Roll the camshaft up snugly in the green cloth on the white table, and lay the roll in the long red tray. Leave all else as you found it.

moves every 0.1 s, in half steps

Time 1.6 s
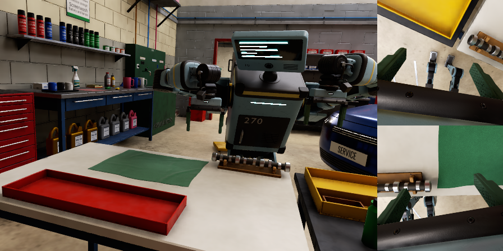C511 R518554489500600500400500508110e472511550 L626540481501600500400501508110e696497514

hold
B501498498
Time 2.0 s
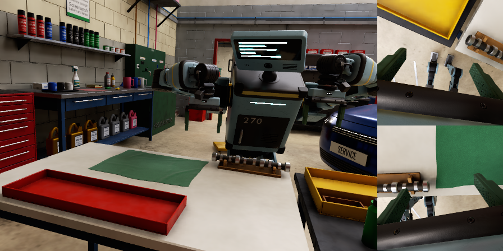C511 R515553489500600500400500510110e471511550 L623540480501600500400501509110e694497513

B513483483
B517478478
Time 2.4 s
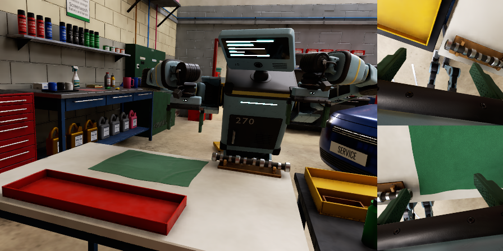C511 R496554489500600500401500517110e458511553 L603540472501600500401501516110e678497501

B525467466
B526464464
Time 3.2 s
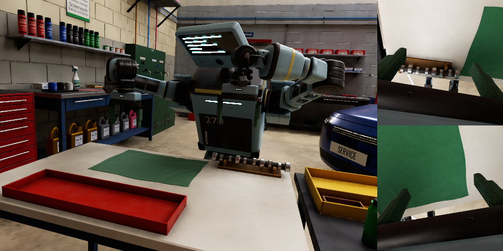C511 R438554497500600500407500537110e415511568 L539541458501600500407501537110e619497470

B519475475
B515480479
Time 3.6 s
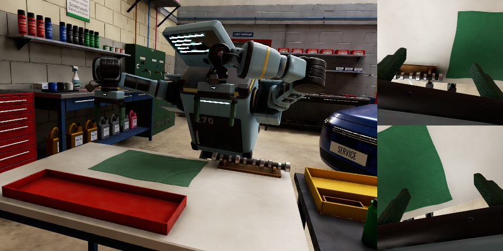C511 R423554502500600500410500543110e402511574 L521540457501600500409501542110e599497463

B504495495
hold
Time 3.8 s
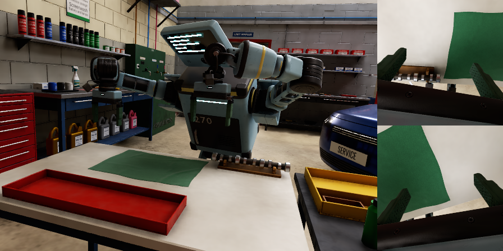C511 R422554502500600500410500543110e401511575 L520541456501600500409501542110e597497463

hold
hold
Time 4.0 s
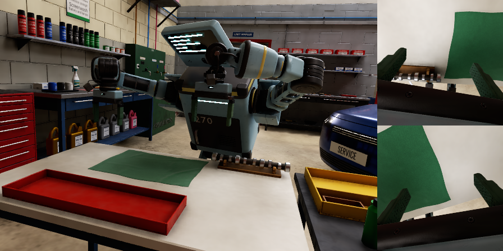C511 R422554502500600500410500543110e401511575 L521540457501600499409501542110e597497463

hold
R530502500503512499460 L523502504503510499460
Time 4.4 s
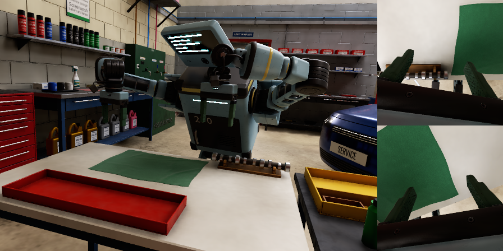C511 R431554503501600502416500554080e401510573 L527541458502600504414500551080e601498462

R613506505512540495500e520482452 L593506517523538487500
R621506504514544496500 L600506518528542486500
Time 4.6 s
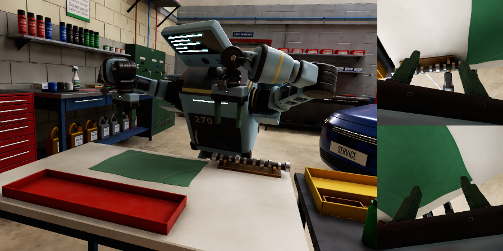C511 R444555503503600507425498566068e403508568 L538542460508599512423499563068e608501462

R622504503514546496500 L603508520534542484500e553510508
R623504501512546495500 L604510523536540483500e554500514
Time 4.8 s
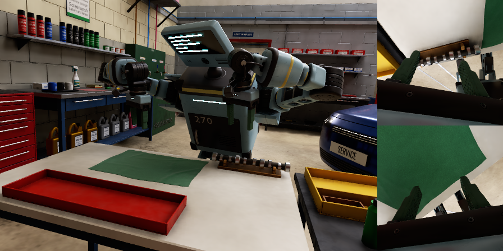C511 R457555503506599511437495578068e407506561 L549543462517596523433494574068e614503463

R621506500511544497500 L603512524538540484500e550496516
R618506496511544497500 L598518524540538490500e553510515
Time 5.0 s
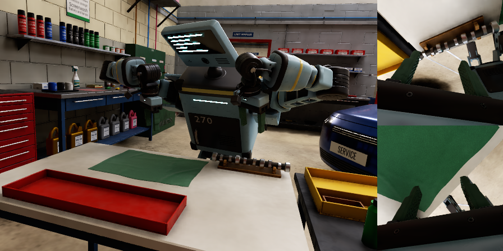C511 R470556503509599513450493587068e411504553 L560544465526591533445486582068e620502465

R620508493512546495500 L598522524539538496500e557516517
R619510490512546495500 L594528524534536500500e560508524
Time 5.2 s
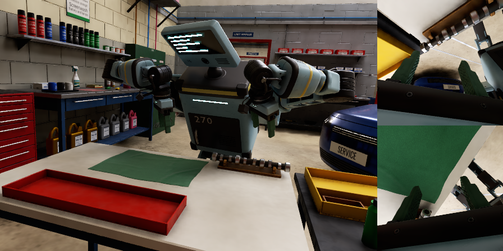C511 R483557502513598516466489593068e417503546 L571547467531585542456474586068e626504467

R620514488512546495500 L590534527530534507500e563506530
R620518488512546495500 L584542525523534517500e577528535
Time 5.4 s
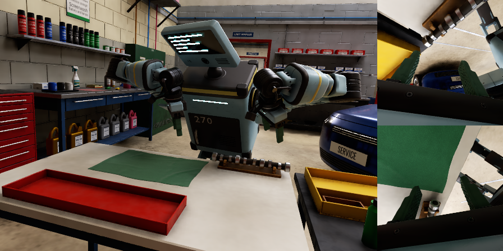C511 R496559501517597518482485597068e423502539 L580551470534582547468463587068e633505470

R618522485511546497500 L578550524514536528500e586546543
R611526485511544497500 L565554522500534541500e595552559
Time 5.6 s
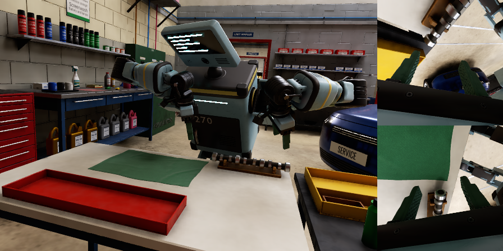C511 R509561499521596519498481598068e431502532 L589557472530584546485457589068e642510474

R601530487509540496500 L551556519487532552500e600560575
R580532491509534496500 L539554517481532551500
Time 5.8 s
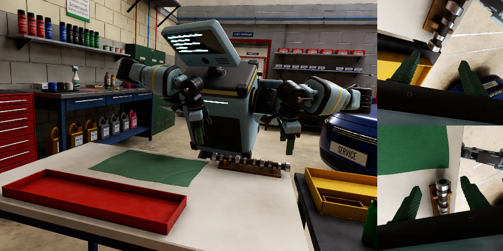C511 R519564498525595519512477597068e438502527 L594563474517591538504461592068e653516483

R560532494506528497500 L529552514481530547500
R542538498506524497500 L515546510485524535500
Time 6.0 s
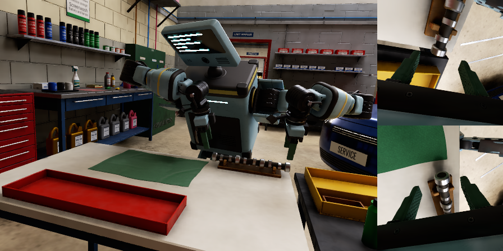C511 R525568498528594519521474594068e442504524 L597568476505595531520469593068e662522492

R530534500504520497500 L507534508490518522500
R515522501501512498500 L502520505497512510500
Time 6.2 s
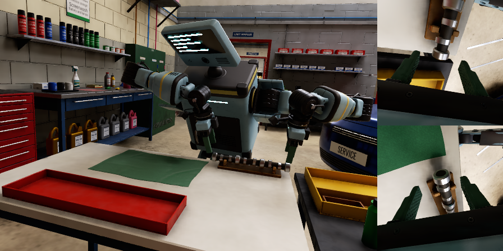C511 R528572498530594519527473592068e444506522 L597572477501596528527473592068e665524497

hold
R500500500500500500500 L500500500500500500500
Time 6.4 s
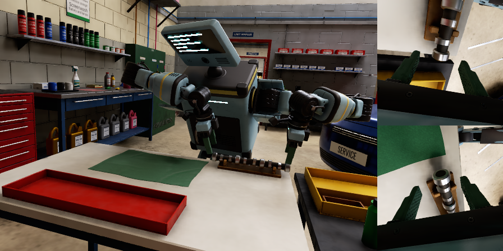C511 R528572498530594518528473592068e444506522 L597572477501596528528473592068e666525497

hold
R500502500 L502502501
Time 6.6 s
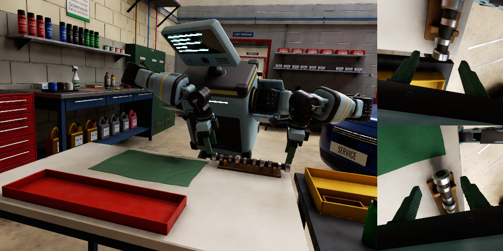C511 R528572498530594518528473592068e444506522 L597572477501596528528473592068e666525498

R505516503500498500500 L502516508500498500500
R513534505500496500500 L505532516500496500500
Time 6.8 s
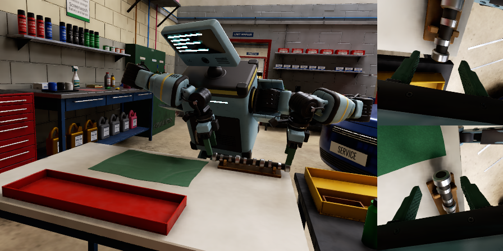C511 R529575498530594519527473592068e445507522 L598574478500596528527473592068e666525498

R517542507500496500500 L504542518500496500500
R516542509 L502544517
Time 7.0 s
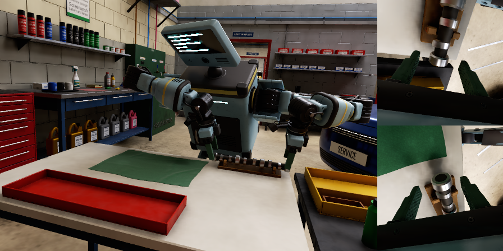C511 R531579499529594519526473593068e447509520 L598579480500596528526473593068e667526500

R512536507e514512492 L501538514500498500500
R511530506e513506493 L499530511
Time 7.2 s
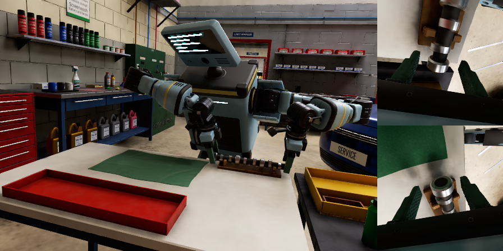C511 R532583500529594519526473593068e448511519 L598583481500596528525473593068e668527501

R505518503e507508495 L499518506
Re500502500
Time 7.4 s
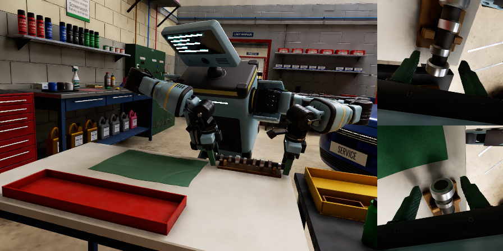C511 R533585500529594519526473593068e449512519 L598585482500596528525473593068e668528501

hold
R499500502
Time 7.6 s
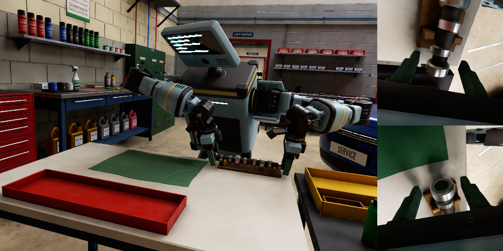C511 R533585500530594519526473593068e449512519 L598585482500596528526473593068e668528501

hold
hold
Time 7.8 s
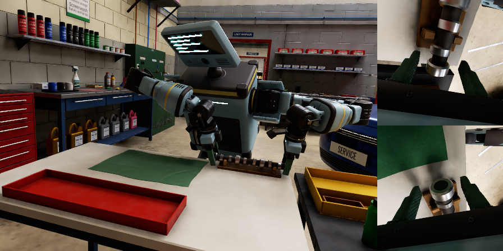C511 R533585500529594519526473593068e449512519 L598585482500596528526473593068e668528501

R500500500500500500460 L500500500500500500460
R500500500500500500460 L500500500500500500460
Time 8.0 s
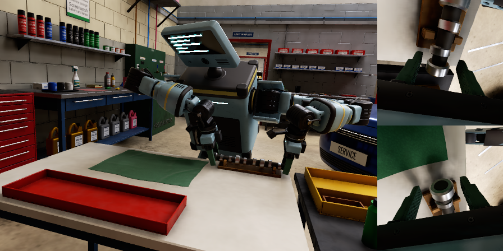C511 R533585500529594519526473593059e449512519 L598585482500596528526473593052e668528501

R500500500500500500460 L500500500500500500460
R500500500500500500460 L500500500500500500460
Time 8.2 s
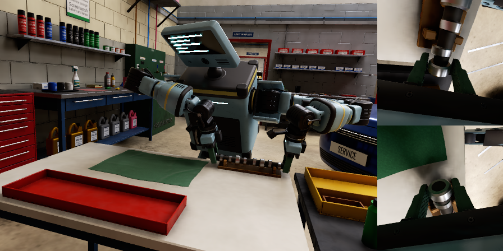C511 R533585500530594519526473593039e449512519 L598585482500596528525473593039e668528501

R499500497500500500461 L500500500500502500490
L500500500500502500490
R499486497 L500486500500502500490
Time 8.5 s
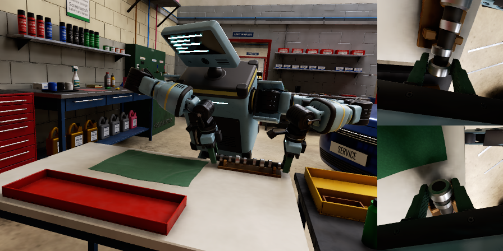C511 R533585500530594519526473593039e449512519 L598585482500596528525473593039e668528501

R497458496 L500458500
R475442500497500501500 L477444501
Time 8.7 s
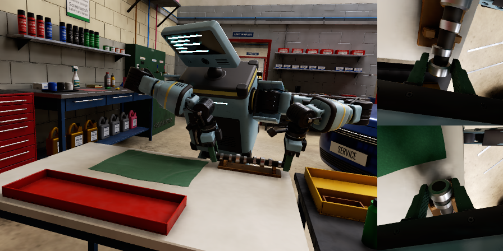C511 R533581500530593520525473593039e448510519 L598581481500596528525473593039e668528501

R435450506495502502500 L438452505495502502500
R404472509492502502500 L408472506493502501500
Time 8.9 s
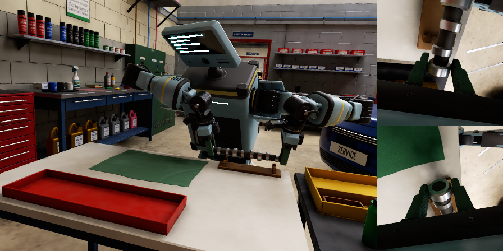C511 R527576501529594518526475593039e443507523 L592576482499597526525475593039e665525496

R392488509492502502500e416484557 L396488507492504502500e431460414
R390498510492502502500e418490562 L396498507492504502500e421454416
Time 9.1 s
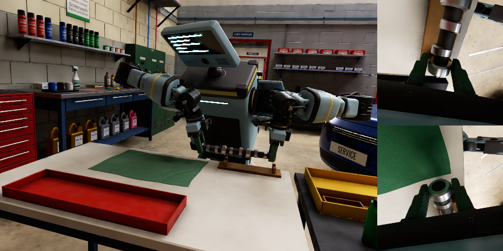C511 R515575502529595514526478594039e434506529 L580575483499597523526478594039e657522486

R390498510492502502500e421494569 L396500507492504502500e411458417
R390498510491502504500e424500572 L394500506492504502500e400466425
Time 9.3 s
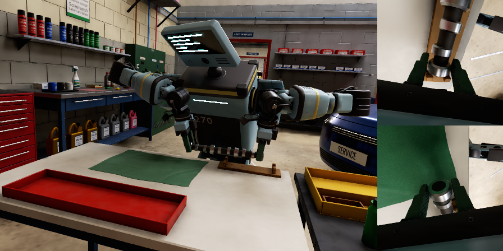C511 R504576503528595511527481594039e425505536 L569576483498598520526481595039e647517477

R388498509491502504500e430502578 L394500506492504502500e394472431
R387498511491502504500e435504581 L394500506492504502500e386474442
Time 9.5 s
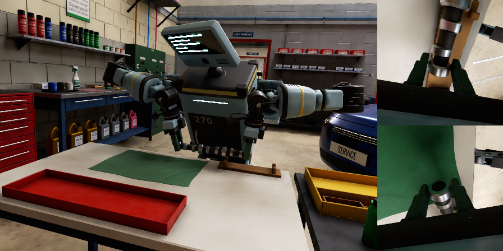C511 R493576504527596508528485595039e417506544 L557576484497599517527485595039e636514470

R387498511493502505500e441506584 L394500506492504502500e385476451
R389498512491502504500e447510585 L396498507492502502500e385480464
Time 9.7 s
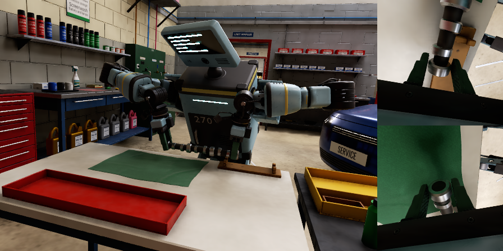C511 R481576505526596504529488595039e411507553 L545576485496599514528488595039e623511464

R387500511491502504500e453512586 L394498506492502502500e383486472
R387498511491502504500e460512585 L395500504491504504500e386486483
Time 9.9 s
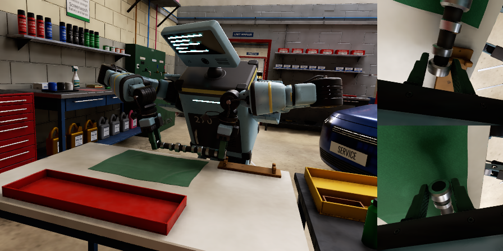C511 R469577506526597501529491595039e406509562 L533577486496599511529491595039e610510461

R385498510493502505500e468514583 L393500503491502504500e388490489
R387502511493502505500e473516579 L395502504490502501500e390496497
